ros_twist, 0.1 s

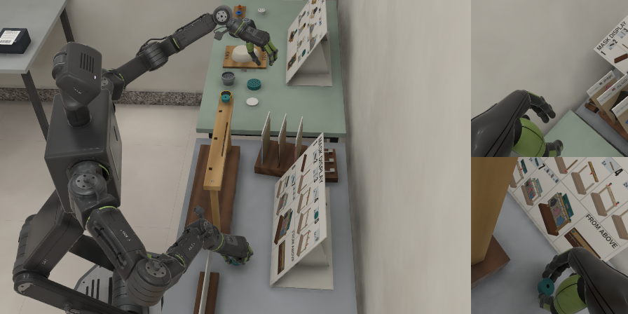R 425 -237 34, 0 0 -100, 99 14 0, 23, tips 15 28 124, 24 65 125, 6 66 125, -10 40 62, -21 40 56. L 621 404 310, 29 -17 -94, -82 47 -34, 37, tips 15 -21 125, 24 -73 126, 7 -72 125, -10 -40 66, -22 -39 60. Base. Camera 349 -1261 1508, 6 71 -71, 99 -12 -4

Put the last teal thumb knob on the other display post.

right_twist: {linear: {x: 0.000, y: 0.000, z: 0.029}, angular: {x: 0.00, y: 0.00, z: 0.00}}
right_gripper: {position: 0.008}
right_thumb: {thumb_x: -0.009, thumb_y: 0.014, thumb_z: -0.001}
right_index: {index_x: -0.005, index_y: -0.011, index_z: -0.001}
right_middle: {middle_x: 0.000, middle_y: -0.010, middle_z: 0.000}
right_ring: {ring_x: 0.000, ring_y: 0.001, ring_z: -0.017}
right_little: {little_x: 0.000, little_y: 0.000, little_z: 0.000}
left_twist: {linear: {x: 0.000, y: 0.000, z: 0.000}, angular: {x: 0.00, y: 0.00, z: 0.00}}
left_gripper: {position: 0.037}
left_thumb: {thumb_x: 0.000, thumb_y: 0.000, thumb_z: 0.000}
left_index: {index_x: 0.000, index_y: 0.000, index_z: 0.000}
left_middle: {middle_x: 0.000, middle_y: 0.000, middle_z: 0.000}
left_ring: {ring_x: 0.000, ring_y: 0.000, ring_z: 0.000}
left_little: {little_x: 0.000, little_y: 0.000, little_z: 0.000}
cmd_vel: {linear: {x: 0.000, y: 0.000}, angular: {z: 0.00}}
